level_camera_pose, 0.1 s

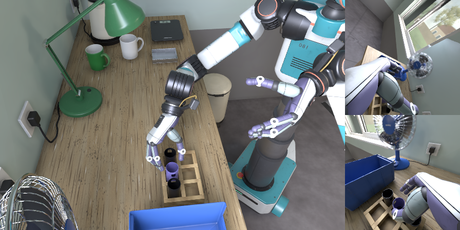R -9 623 397, 31 81 -49, -89 6 -46, 50, tips 16 13 122, 21 78 123, 4 79 123, -12 74 120, -28 75 108. L 174 384 385, -100 6 7, 5 -36 93, 93, tips 15 10 122, 21 -103 119, 4 -105 123, -13 -106 119, -28 -101 98. Camera 725, 0 73 68, 100 0 0
R498656349531581451411506454050t500500500i500500500m500500500r500500500l500500500 L543596346400506507505464593093t500500500i500500500m500500500r500500500l500500500

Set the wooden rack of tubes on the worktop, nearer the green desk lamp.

R499657349525589462407511465068t500490500i500512500m500511500r500517500l501513497
